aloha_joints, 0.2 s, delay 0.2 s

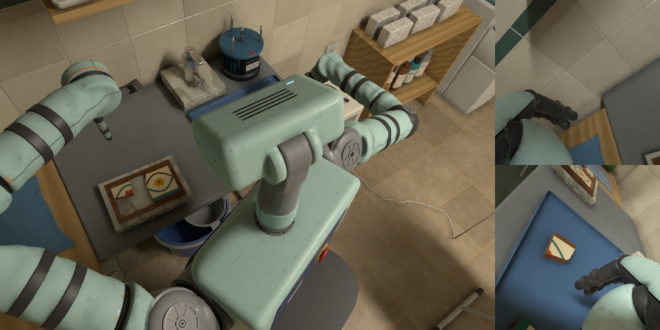R joints -31 64 26 96 130 -84 -49, 253 -525 67, 2 2 -100, 64 77 3, 81, tips 13 -8 104, 17 83 106, 3 87 105. L joints 122 53 -83 110 117 -98 114, 438 42 399, 0 0 -100, -100 0 0, 81, tips 13 10 103, 18 -89 104, 3 -90 105. Torso joints 339. Base. Camera -90 246 1016, 29 -45 -84, -80 -60 5
[2.125, 0.922, -1.450, 1.913, 2.049, -1.704, 1.991, 1.00, 0.013, 0.010, 0.103, 0.018, -0.089, 0.104, 0.003, -0.090, 0.105, -0.535, 1.109, 0.462, 1.677, 2.273, -1.468, -0.851, 1.00, 0.013, -0.008, 0.104, 0.017, 0.083, 0.106, 0.003, 0.087, 0.105, 0.339, 0.000, 0.000, 0.000]

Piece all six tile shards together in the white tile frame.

[2.126, 0.923, -1.450, 1.914, 2.049, -1.704, 1.991, 1.00, 0.013, 0.010, 0.103, 0.018, -0.089, 0.104, 0.003, -0.090, 0.105, -0.506, 1.081, 0.438, 1.570, 2.273, -1.501, -0.937, 1.00, 0.013, -0.007, 0.104, 0.017, 0.087, 0.105, 0.004, 0.087, 0.105, 0.339, 0.000, 0.000, 0.000]
